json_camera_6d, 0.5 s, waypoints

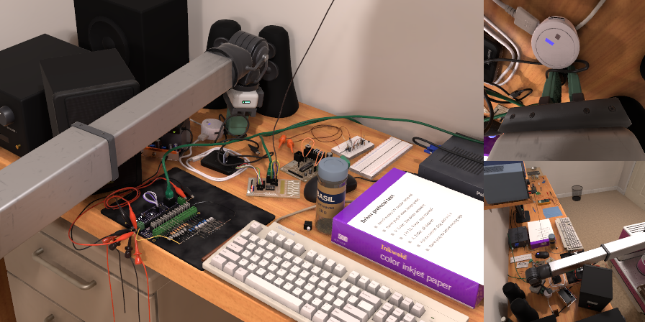R -14 -76 1790, -14 85 50, -23 -52 82, 15. Camera 1661, 1 -84 -53
{"arm": {"position": [-0.014, -0.076, 1.790], "rotation": [-0.964, 0.001, -0.267, -0.229, -0.522, 0.821], "gripper": 0.015}}

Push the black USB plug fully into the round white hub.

{"arm": {"position": [-0.010, -0.078, 1.790], "rotation": [-0.963, -0.001, -0.268, -0.228, -0.523, 0.821], "gripper": 0.014}}
